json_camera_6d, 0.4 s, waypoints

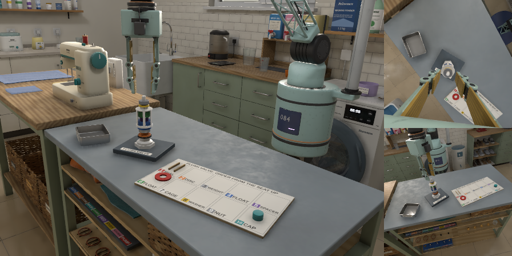R -163 -142 1110, -3 94 33, 100 3 0, 52. Camera 477, 3 -94 -33
{"arm": {"position": [-0.163, -0.142, 1.110], "rotation": [0.012, -0.327, 0.945, 1.000, 0.029, -0.003], "gripper": 0.052}}

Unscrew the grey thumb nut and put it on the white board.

{"arm": {"position": [-0.164, -0.107, 1.122], "rotation": [0.010, -0.329, 0.944, 1.000, 0.029, 0.000], "gripper": 0.052}}
